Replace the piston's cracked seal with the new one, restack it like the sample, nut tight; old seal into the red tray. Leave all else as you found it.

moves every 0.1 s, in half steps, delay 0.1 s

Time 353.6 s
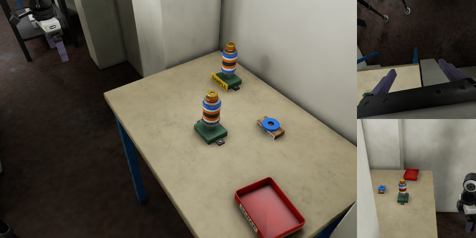C544 R394624464500600500440500580110e307581439

hold
B502498500
B507492500
B513483500
B520475500
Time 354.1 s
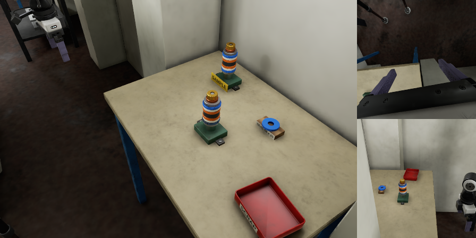C544 R397624463501600500440501580110e311581438

B525469500
B530464500
B532461500
B533459500
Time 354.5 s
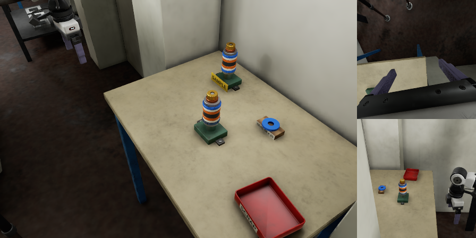C544 R415624459500600500440500580110e329581434

B532460500
B530463500
B526468500
B521474500
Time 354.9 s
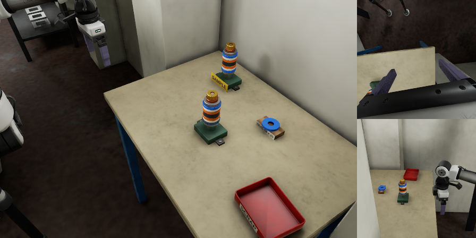C544 R435624454500600500440500580110e348581429

B514482500
B508490500
hold
hold
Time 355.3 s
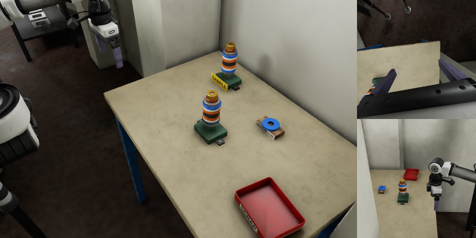C544 R441624452500600500440500580110e355581427

hold
hold
hold
R516500494500518500460
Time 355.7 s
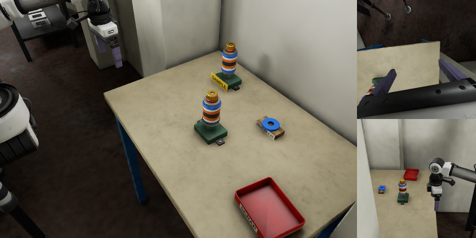C544 R441624452500600500440500580110e355581427

R533498486500540500460
R562496473500572500460e551514535
R582494465500596500500e570516543
R595494459500610500500e587518546
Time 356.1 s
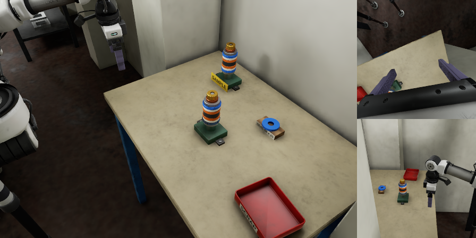C544 R452623447500600500482500598096e364584434

R595496459500614500462e593524543
R595496459500614500500e598520537
R596494457500614500500e596494521
R598494458500616500500e597486512
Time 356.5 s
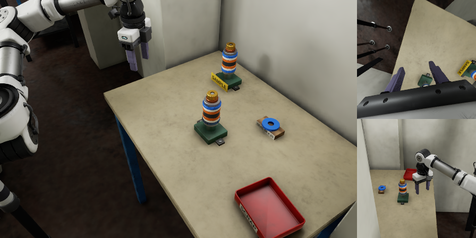C544 R472622438500600499559501581058e384587441

R596494457500616500500e600500512
R596494457500616500500e605516510
R598494458500614500500e599494497
R596496457498614499500e596492491
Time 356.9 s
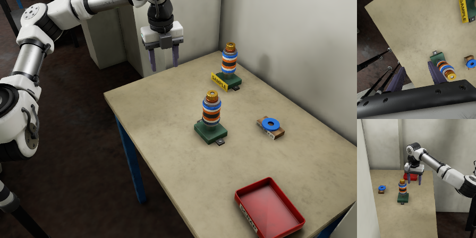C544 R492621430499600500599501511058e405586442

R595494459499616497500e599500487
R595494459501616498500e602514485
R597494460500614500500e603512476
R593496460500610500500e591488466
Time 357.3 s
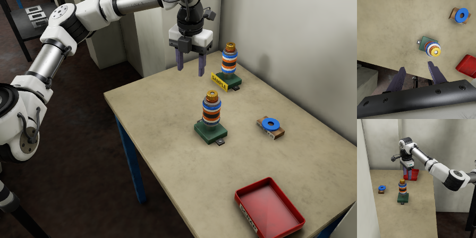C544 R511619421499600500576501435058e427587439

R583496463500602500500e578486464
R559494474501574498500e555494474
R536498485499544497500e533504486
R515500495498518499500
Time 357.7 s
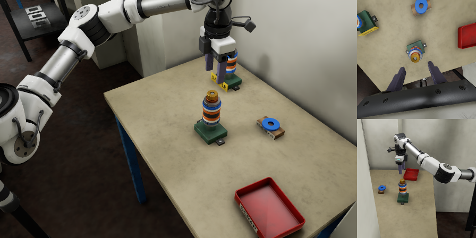C544 R524619415500600500531500405058e439586433

hold
R500500500500500500500
hold
R499502502501502498492
R496512502500510500500
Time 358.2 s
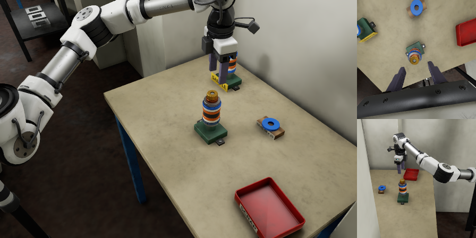C544 R525619415500600500529500404058e440586433

R493524503500518500500
R492542505500528500500
R491552506500536500500
R491554506500532500500e486526515
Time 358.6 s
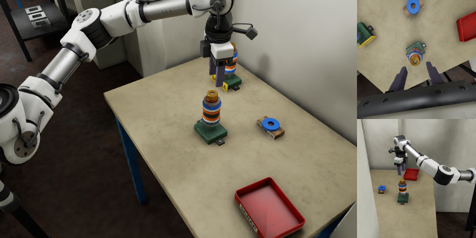C544 R524625415500600500514500401050e438592435

R492550505500522500500
R496548502500512500500
R498546499
R500530500
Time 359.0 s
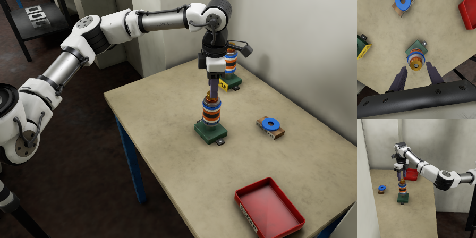C544 R523635416500600500499500400050e436597437

hold
hold
R500498500500500500460
R500500500500500500460
R500500500500500500460
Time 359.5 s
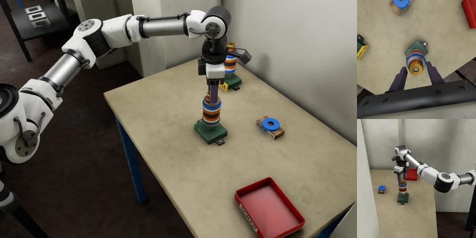C544 R522638416500600500500500400050e436598438

hold
R500500500500500500464
hold
hold
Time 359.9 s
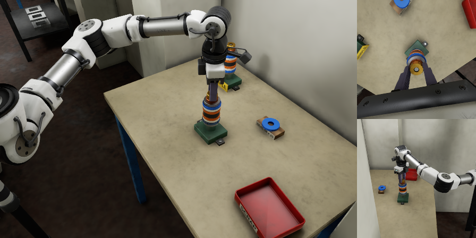C544 R522638416500600500500500400032e436598438

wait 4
R501500498500478500500
R501500498500450500500e498492499
R499500497500418500500e497484498
R499498497500396500500
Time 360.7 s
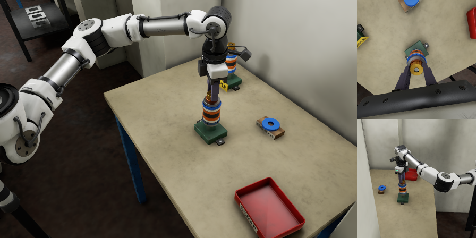C544 R523638416500600500531500405031e436596437

R499498497500382500500e495482497
R499498497500380500500
R499500497501380498500e495478497
R499500497501380498500
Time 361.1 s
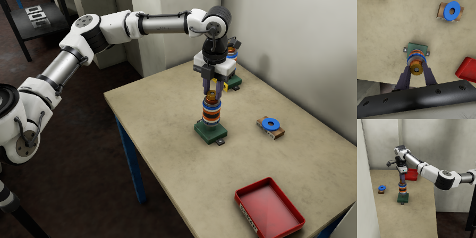C544 R523638417500600500591500459031e435593437

R499500497500380500500e496476495
R500500496500380500500
R500500496500380500500e495472492
R500500496501380498500
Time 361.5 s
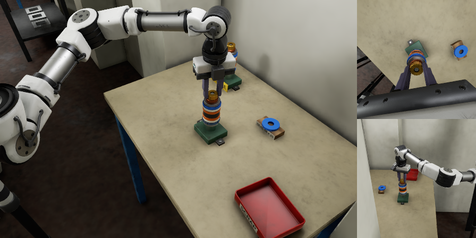C544 R522638417500600500591500541031e434588436

R502500497501380498500e495474492
R502500497501380498500
R502500497501380498500e498496499
R502500497501380498500
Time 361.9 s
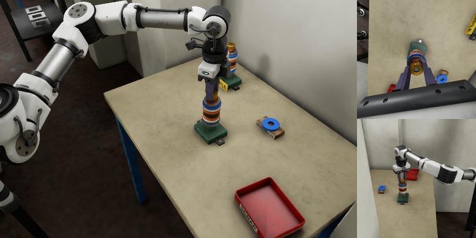C544 R522638416499600500529500596031e434585435

R502500497501380498500
R501500498501380498500e499502502
R503500499501380498500
R503500499501380498500
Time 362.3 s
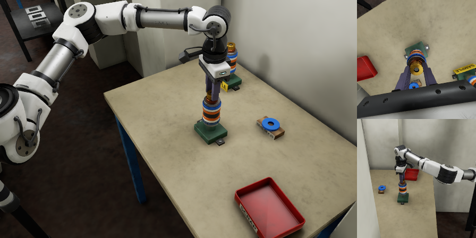C544 R522638416499600499448500585031e434585435

R503500499503378499500e500500500
R503500499503378499500
R503500499503380499500
R500500500503380499500e500502500
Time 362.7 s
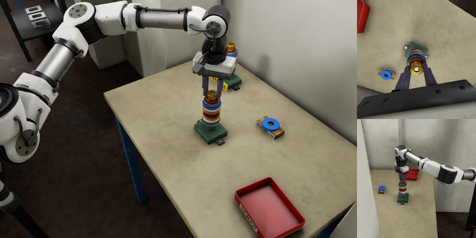C544 R522638416500600499401500517031e433584435

R500500500503380499500
R500500500500380500500e499486494
R500500500500380500500
R500500500500388500500e498472489
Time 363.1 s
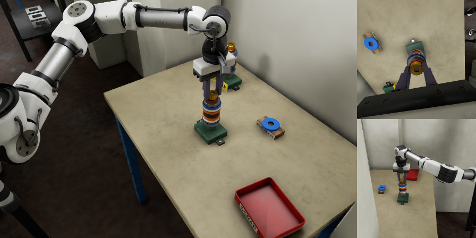C544 R523638416500600500422500437031e433582434

R500500500500428500500
R500500500500470500500
hold
hold
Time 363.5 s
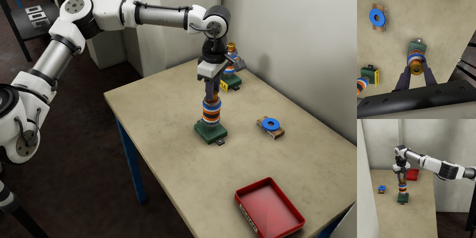C544 R523638416500600500446500416031e433580433

R498500499500500500512
hold
hold
hold
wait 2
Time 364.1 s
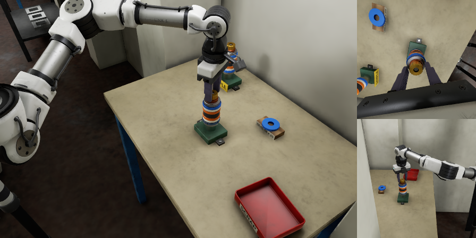C544 R522638416500600500446500416043e433580433

R502500501500508500500
R500500500500550500500
R500500500500596500500e503522509
R500500500500620500500
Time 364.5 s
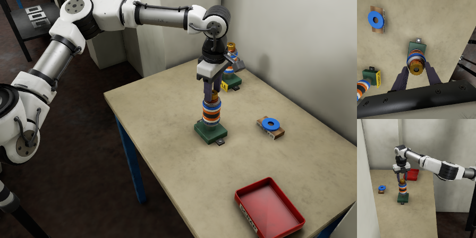C544 R522638416500600500429500430043e433582434

R500500500500624500500e505524508
R500500500500624500500
R500500500500626500500e506524506
R500500500500626500500
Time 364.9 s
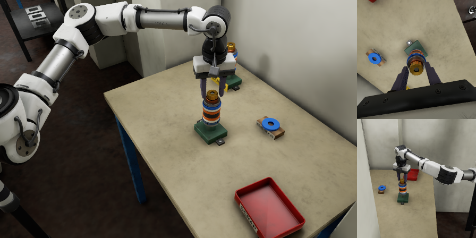C544 R523637416500600500400500510043e434588436

R500500500500626500500e504520505
R500500500502624501500
R501500498502624501500e505518503
R501500498500626500500
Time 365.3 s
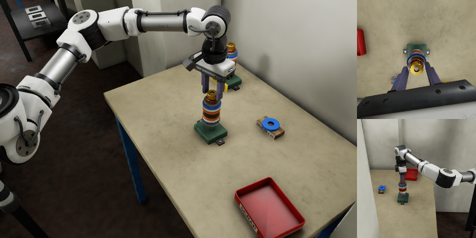C544 R522637416500600500445500583043e435592437

R500500500499626502500e503516502
R500500500500626500500
R500500500500626500500e503516502
R500500500500626500500
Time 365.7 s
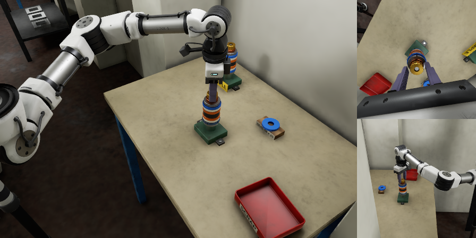C544 R522638416500600500531500595043e435596438

R500500500502624501500e504512500
R500502500500624500500
R500500500500626500500e498488499
R500500500500626500500e497480498
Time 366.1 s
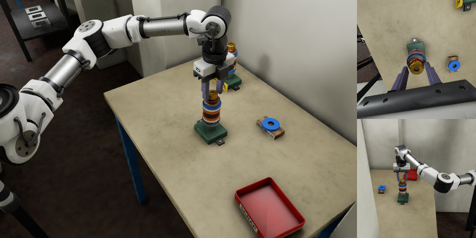C544 R523638416500600500593500537043e436598438

R500498500500624500500
R500500500499624502500e504514500
R502502501500626500500e504510500
R500500500500626500500e496488500
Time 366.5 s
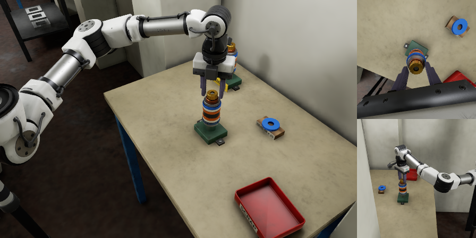C544 R523638416500600500587500451043e436598438

R498500499500626500500e496486500
R500498500500626500500
R500502500500618500460e502510501
R500502500500576500460
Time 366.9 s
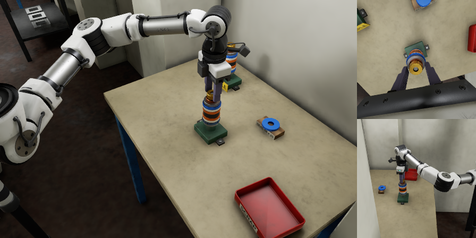C544 R523637416500600500517500401043e436598438

R500500500500530500460
R500498500500504500463
hold
hold
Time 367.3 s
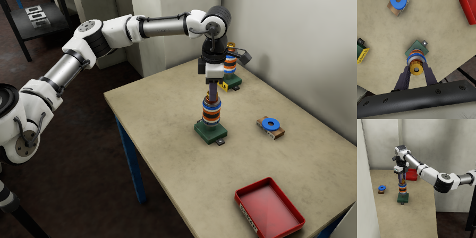C544 R522638416500600500494500400033e436598438

R501498498500492500500
R501498498500454500500
R501498498500410500500e498492499
R501498498500386500500e497484498
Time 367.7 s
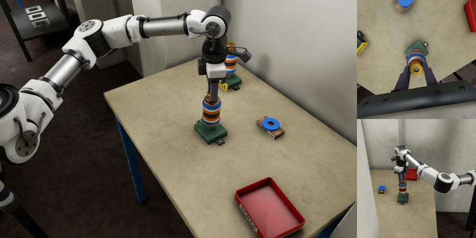C544 R522638416500600500524500403033e436597438

R501498498500382500500
R501498498500382500500e498480496
R501498498501380498500
R501498498501380498500e495478497
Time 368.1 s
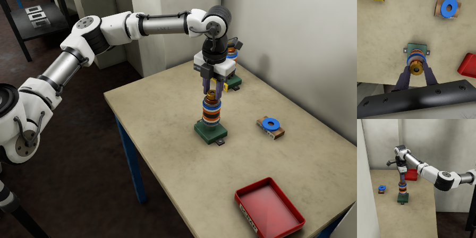C544 R522638416500600500588500453033e435594437

R501498498501382498500
R501498498500382500500e496478495
R501498498500382500500
R501498498501382498500e494476494
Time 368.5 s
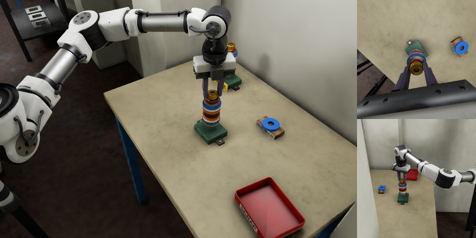C544 R522638416500600500594500534033e435590436

R501498498501382498500
R501498498501382498500e495472492
R501498498501382498500
R501498498501382498500
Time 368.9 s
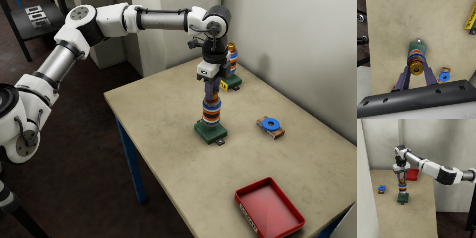C544 R522638416499600500538500593033e434585435

R501498498501382498500e498496499
R501498498501382498500
R501498498501382498500
R501498498501382498500e500500500
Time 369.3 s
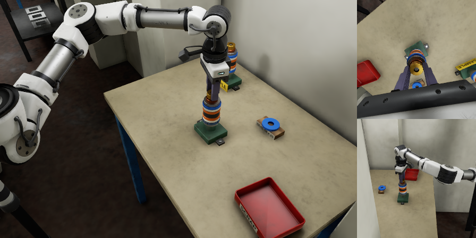C544 R522637416500600500457500590033e433584435

R501498498501384498500
R501498498501384498500
R501498498500382500500e502502501
R501498498500382500500
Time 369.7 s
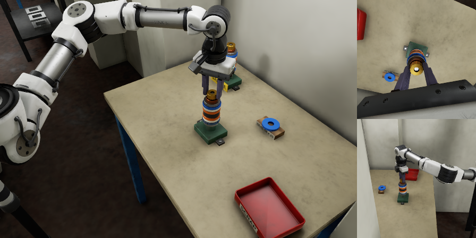C544 R522637416500600500404500529033e433584435

R501498498500382500500e502504501
R501498498500382500500e502504501
R501498498500382500500
R501498498500382500500e497482493
